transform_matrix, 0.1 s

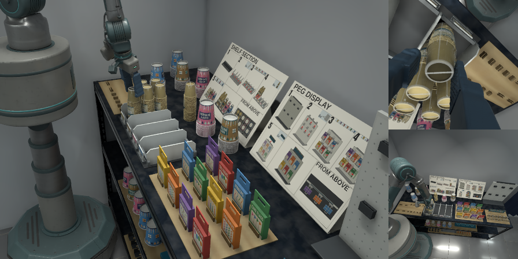R 360 -209 154, 15 19 -97, -39 91 12, 47. Base. Camera 80 -1509 746, 34 79 -51, 92 -38 2
matrix: -0.908 -0.393 0.145 0.360 -0.365 0.912 0.187 -0.209 -0.206 0.117 -0.972 0.154; gripper: 0.047
base: 0.000 0.000 0.000

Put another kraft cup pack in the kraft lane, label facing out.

matrix: -0.899 -0.416 0.136 0.365 -0.388 0.902 0.192 -0.209 -0.202 0.120 -0.972 0.188
